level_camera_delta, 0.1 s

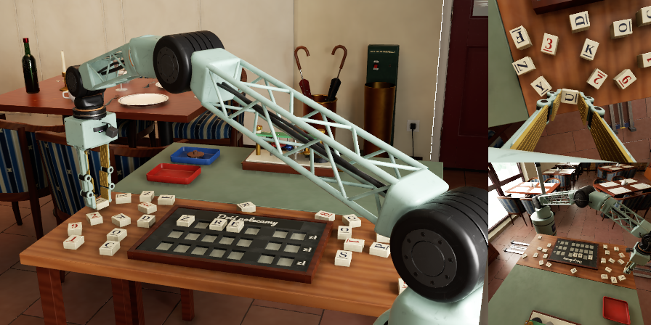R -433 651 1600, -1 100 0, -59 0 -80, 43. Base. Camera 690, -1 33 94, 100 2 0

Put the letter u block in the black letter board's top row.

R509476495500499500491
